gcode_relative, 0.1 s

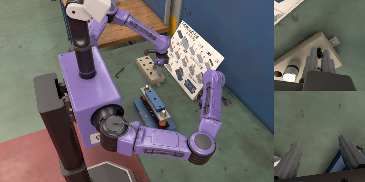R 541 -139 153, 0 0 -100, -81 -59 0, 72. L 513 280 77, 0 0 -100, -69 -72 0, 12. Base. Camera -37 -735 1077, 26 65 -71, 93 -37 -1

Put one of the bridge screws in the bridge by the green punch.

T2 G91 G1 X-7.2 Y-13.4 Z14.0 A-0.1 B-0.1 C5.6 S0.0
